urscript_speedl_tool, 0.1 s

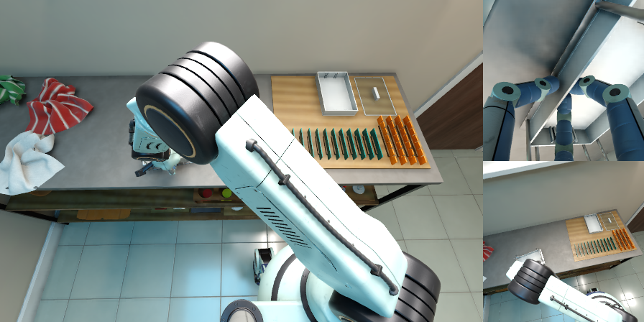R -245 707 342, -6 95 29, -18 -30 94, 9, tips 0 -14 145, 9 7 144, -10 7 145. Base. Camera 739, 0 90 43, 100 0 0

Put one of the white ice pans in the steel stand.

speedl(in_tool([-0.001, 0.005, -0.005, 0.00, 0.00, 0.00]), a=5)
rq_move(203)
set_thumb([0.000, 0.000, 0.000])
set_index([0.025, 0.004, -0.003])
set_middle([-0.014, 0.005, -0.003])
set_base([0.000, 0.000, 0.00])
